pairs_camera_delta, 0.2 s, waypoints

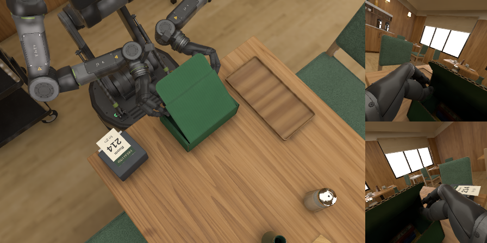R -54 -37 1107, 75 62 23, -41 71 -58, 2, tips 22 38 125, 25 61 128, 4 50 122, -12 48 120, -28 49 109. L 98 -154 1148, 34 94 11, -93 31 21, 2, tips 21 -36 125, 22 -57 127, 4 -48 123, -12 -50 120, -27 -49 109. Base. Camera 1891, -1 -35 -94

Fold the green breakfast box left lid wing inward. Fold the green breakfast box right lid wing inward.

R: position x=+2 y=-2 z=+1 rotation rx=+0.1 ry=-1.0 rz=-0.6 grip=+1 thumb thumb_x=-2 thumb_y=-2 thumb_z=-1 index index_x=+0 index_y=+1 index_z=+0 middle middle_x=+0 middle_y=+3 middle_z=+0 ring ring_x=+0 ring_y=+3 ring_z=+0 little little_x=+0 little_y=+3 little_z=+0 | L: position x=-3 y=+2 z=+1 rotation rx=+0.7 ry=+0.3 rz=+0.8 grip=+3 thumb thumb_x=-1 thumb_y=+2 thumb_z=+0 index index_x=+0 index_y=-3 index_z=+1 middle middle_x=+0 middle_y=-3 middle_z=+0 ring ring_x=+0 ring_y=-3 ring_z=+0 little little_x=+0 little_y=-3 little_z=+0 | base forward=+0 left=+0 turn_left=+0.0
